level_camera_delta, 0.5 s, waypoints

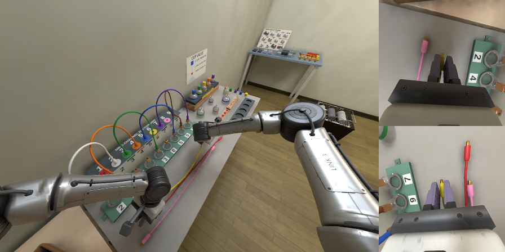R 92 549 438, 23 82 52, 80 15 -59, 12. L -166 547 70, -38 82 -42, -81 -7 59, 12. Base. Camera 604, 0 73 69, 100 0 0

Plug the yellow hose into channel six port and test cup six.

R496451487466521552488 L506451507551490472488 B500500500
